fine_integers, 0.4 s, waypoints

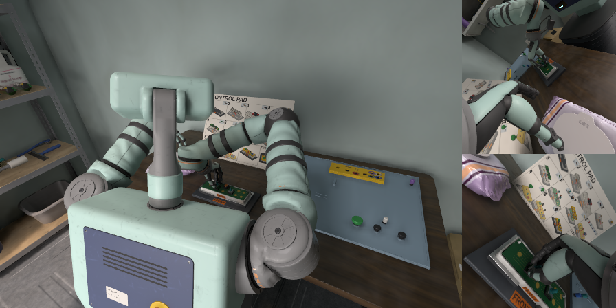R 478 77 805, 1 -9 -100, 99 -14 2, 9, tips 11 26 104, 17 47 104, 4 49 106. L 583 307 878, 0 -1 -100, 13 99 -1, 81, tips 13 10 103, 18 -89 104, 3 -90 105. Base. Camera -127 -263 1342, 78 34 -52, 35 -93 -9
47787,7676,80476,23151,20103,-831,891,1147,2632,10435,1738,4667,10427,428,4898,10599,58330,30722,87843,-2116,-31318,95,8060,1270,1032,10331,1782,-8901,10427,342,-8950,10525,0,0,0

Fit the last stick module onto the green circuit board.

47583,7925,80374,20022,22687,-1314,0,1146,3531,10135,1719,4690,10431,436,4069,10192,58303,30747,87855,-2115,-31318,61,8060,1270,1032,10331,1782,-8901,10427,342,-8950,10525,-7,-3,1
